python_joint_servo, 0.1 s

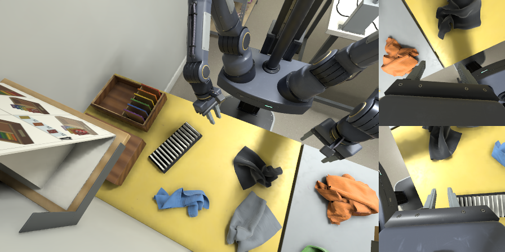R joints 9 15 10 119 5 39 -75, 405 -142 149, 14 44 -89, 94 -33 -2, 28. L joints -17 12 -10 107 -20 65 -17, 400 216 202, 0 0 -100, -54 -84 0, 82. Torso joints 470. Base. Camera 740 -70 801, -36 -21 -91, -43 90 -4
right.servo_j([0.153, 0.260, 0.179, 2.069, 0.093, 0.677, -1.309])
right.gripper.move(0.028)
left.servo_j([-0.297, 0.213, -0.175, 1.868, -0.343, 1.136, -0.293])
left.gripper.move(0.082)
torso.move(0.470)
base.move(0.000, 0.000, 0.000)

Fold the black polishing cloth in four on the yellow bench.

right.servo_j([0.005, 0.316, 0.145, 2.061, -0.040, 0.640, -1.088])
left.servo_j([-0.269, 0.257, -0.158, 1.877, -0.349, 1.075, -0.431])
left.gripper.move(0.077)
